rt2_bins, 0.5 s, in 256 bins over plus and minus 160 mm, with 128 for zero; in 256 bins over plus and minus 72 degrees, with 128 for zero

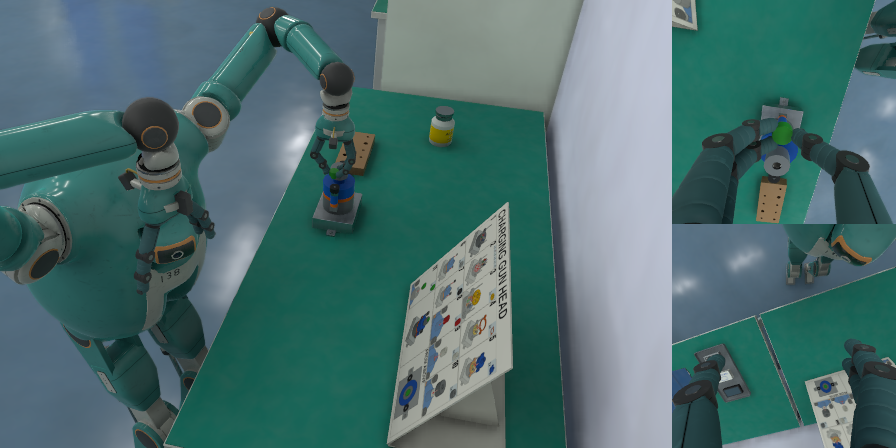R 322 -187 395, 0 0 -100, 0 100 0, 126, tips 0 -75 146, 12 74 147, -12 74 147. L 302 383 210, 0 -1 -100, -93 -37 1, 13, tips 0 16 145, 12 -15 146, -12 -14 147. Base. Camera 867 -711 1067, -35 69 -64, 88 47 3

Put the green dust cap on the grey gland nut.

0 128 128 128 128 128 128 0 128 128 128 128 128 128 128 128 128 110 185 119 128 128 128 255 128 128 128 128 128 128 128 128 128 128 128 128
